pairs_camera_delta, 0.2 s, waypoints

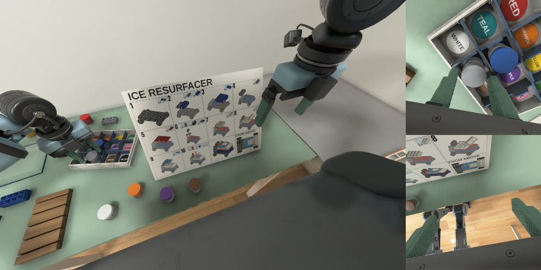R 189 -49 328, 0 60 80, 95 -26 20, 110. L -398 65 474, 0 60 80, 67 -59 45, 45. Base. Camera 477, 0 -60 -80

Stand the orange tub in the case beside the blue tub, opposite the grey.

R: position x=+0 y=+0 z=+0 | L: position x=+20 y=+1 z=-19 rotation rx=+0.1 ry=+0.0 rz=+0.1 grip=+13 | base forward=+0 left=+0 turn_left=+0.0
